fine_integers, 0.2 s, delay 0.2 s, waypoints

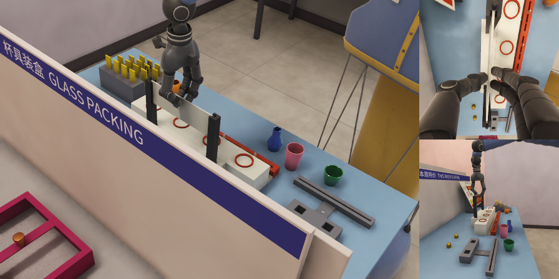R 810 -156 231, -4 -1 -100, -97 -25 4, 4, tips 0 -14 176, 15 12 178, -15 13 178. Base. Camera 1329 681 942, -45 -61 -65, -83 56 6
80993,-15606,23119,24603,-18997,-352,392,0,-1399,17622,1517,1230,17820,-1517,1257,17801,0,0,0

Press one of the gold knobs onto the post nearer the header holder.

80636,-14473,28050,24632,-18850,-391,3542,0,-2985,17629,1517,2869,17780,-1517,2858,17773,-2,60,0
